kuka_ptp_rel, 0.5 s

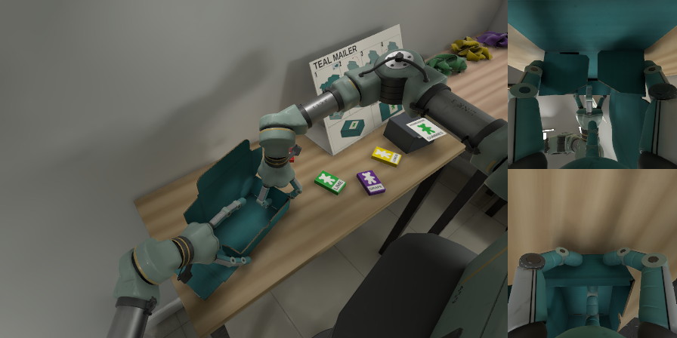R joints 94 26 -109 94 -112 86 67, 518 -120 23, 0 0 -100, -90 43 0, 36, tips 0 -24 133, 22 13 133, -23 14 133. L joints 60 42 -69 97 -90 58 56, 515 52 56, 6 -82 -58, 84 35 -41, 142, tips 0 81 147, 70 -40 147, -70 -41 147. Torso joints 364. Base. Camera 200 252 675, 49 -46 -74, -71 -70 -4

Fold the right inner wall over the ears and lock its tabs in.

R: PTP_REL {A1 0.04, A2 0.64, A3 -0.06, A4 2.18, A5 -2.33, A6 -1.25, A7 2.76}
R: GRIP(34.2)
R: SET_index({index_x -0.5, index_y 0.0, index_z -1.0})
R: SET_middle({middle_x 2.5, middle_y -1.5, middle_z -0.6})
L: GRIP(141.9)
L: SET_thumb({thumb_x 0.0, thumb_y 1.0, thumb_z -0.2})
L: SET_index({index_x 1.3, index_y -0.9, index_z -0.6})
